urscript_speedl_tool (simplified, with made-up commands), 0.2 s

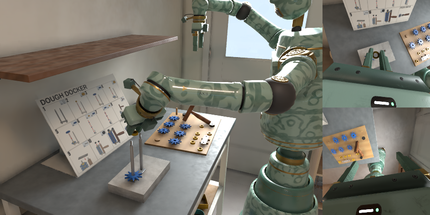R 188 191 1360, 0 100 0, 36 0 93, 110. L -84 344 710, -36 77 53, 82 -1 57, 19. Base. Camera 552, 0 36 93, 100 1 0

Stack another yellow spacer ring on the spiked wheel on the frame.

right: speedl(in_tool([0.000, 0.000, 0.000, 0.00, 0.00, 0.00]), a=5)
right: rq_move(0)
left: speedl(in_tool([-0.036, -0.039, 0.031, 0.10, -0.01, -0.13]), a=5)
left: rq_move(234)
set_base([0.000, 0.000, 0.00])
